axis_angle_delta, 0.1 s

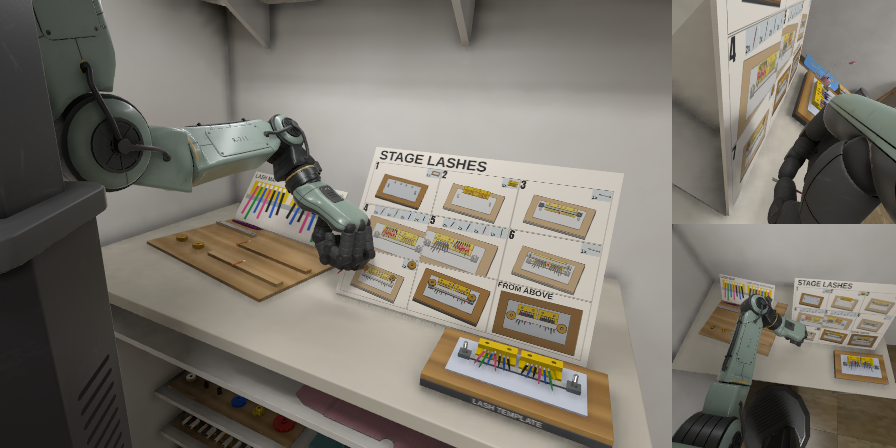R 333 -336 64, -9 -2 -100, -59 -81 7, 0, tips 22 48 129, 25 65 130, 8 53 80, -13 50 72. Base. Camera -353 -259 384, 94 -8 -32, -8 -100 3

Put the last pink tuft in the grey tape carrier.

position: -4.5 -4.4 0.0; rotation: -0.44 0.57 0.70 2.9; gripper: 0.0; thumb: 0.1 0.3 -0.2; index: 0.1 -0.3 -0.2; middle: 0.0 0.0 0.0; ring: 0.0 0.0 0.0
base: 0.0 0.0 0.0
